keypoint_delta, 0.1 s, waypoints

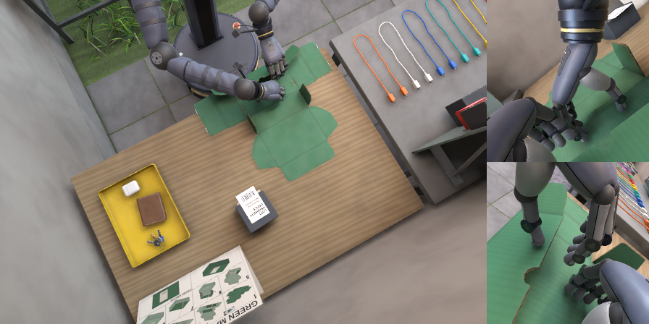R 93 1158 451, 2 100 -2, 91 -1 41, 66, tips 9 5 123, 20 87 125, 4 87 125, -12 88 121, -28 89 109. L 104 1117 530, 14 94 -32, -39 35 85, 28, tips 14 -29 122, 21 -72 125, 4 -72 125, -12 -73 122, -28 -75 109. Base. Camera 1174, 0 99 15, 100 0 0

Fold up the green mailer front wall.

R496525497504501508496499505t506502501i501499500m500499501r500499500l500500500 L507515493495505513504498492t500512504i500500500m500500499r500500500l500499500 B500500500
